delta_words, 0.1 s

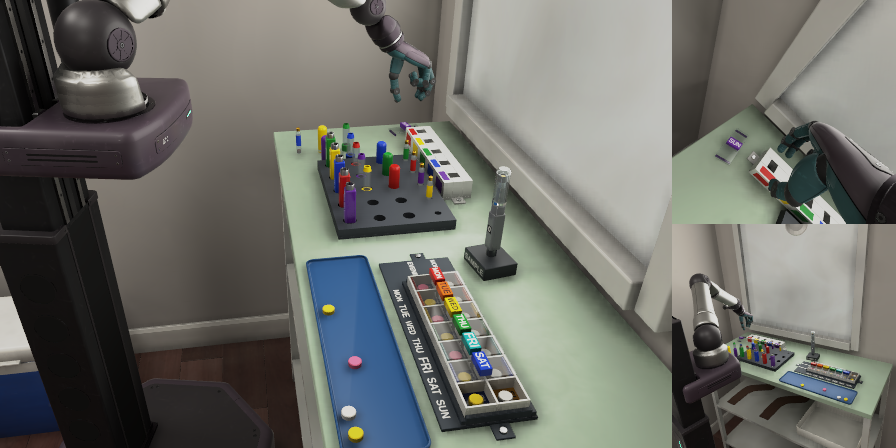R 167 446 1328, 0 100 -1, 94 0 33, 40, tips 15 19 124, 24 74 125, 6 74 125, -10 40 66, -21 39 59. Base. Camera 571, 0 51 86, 100 1 0

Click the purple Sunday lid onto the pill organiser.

R right 4 down 23 away 68 ccw 1 open 1t500499500m500500500r500500500l500500500 B500500500
